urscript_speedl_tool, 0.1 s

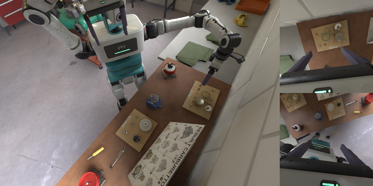R -157 359 520, 0 100 0, -89 0 -46, 128. L 388 664 497, 0 100 0, -61 0 -80, 128. Base. Camera 864, -6 86 51, 100 7 0

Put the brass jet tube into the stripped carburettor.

speedl(in_tool([0.000, 0.000, 0.000, 0.00, 0.00, 0.00]), a=5) # right
rq_move(0) # right
speedl(in_tool([-0.006, -0.020, 0.034, 0.00, 0.00, 0.00]), a=5) # left
rq_move(0) # left
set_base([0.000, 0.000, 0.00])
